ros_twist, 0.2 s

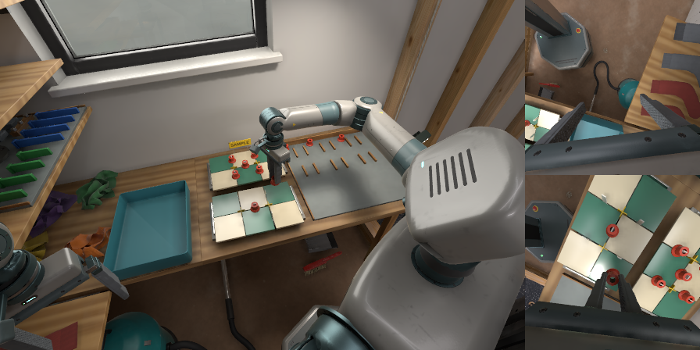R 586 -154 134, 0 0 -100, 99 -12 0, 26. L 435 479 315, 0 0 -100, 0 100 0, 128. Base. Camera 88 289 817, 56 -43 -70, -65 -75 -6

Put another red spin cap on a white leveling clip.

right_twist: {linear: {x: -0.032, y: 0.239, z: 0.000}, angular: {x: 0.02, y: -0.02, z: 0.73}}
right_gripper: {position: 0.000}
left_twist: {linear: {x: 0.000, y: 0.002, z: -0.001}, angular: {x: 0.00, y: 0.00, z: 0.00}}
left_gripper: {position: 0.128}
cmd_vel: {linear: {x: 0.000, y: 0.000}, angular: {z: 0.00}}
